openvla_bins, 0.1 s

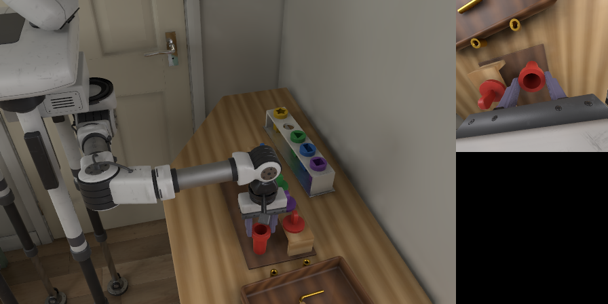R 84 199 1093, 1 77 63, -98 13 -15, 51. Camera 943, -1 -77 -64

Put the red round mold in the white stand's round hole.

128 127 128 128 128 128 102
